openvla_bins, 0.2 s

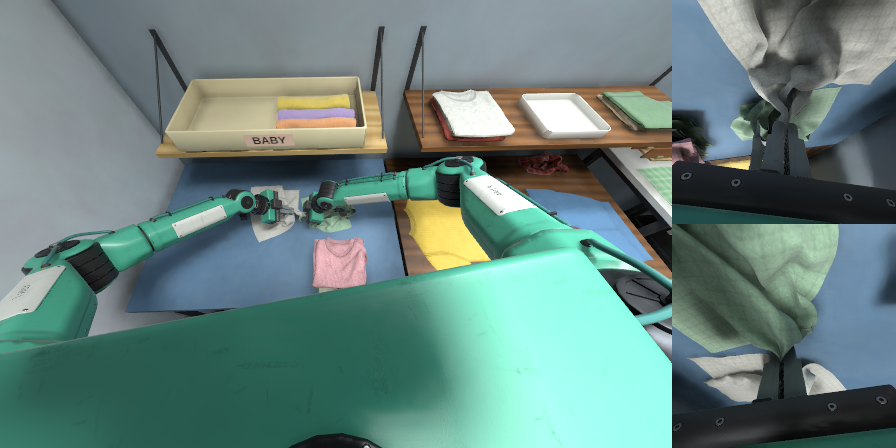R -115 -28 898, -44 31 84, -1 93 -36, 2. L -176 -50 864, 59 10 80, -13 -97 22, 2. Base. Camera 806, 0 -50 -87

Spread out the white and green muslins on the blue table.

126 126 124 128 104 138 0 125 128 128 128 120 131 2 128 128 128
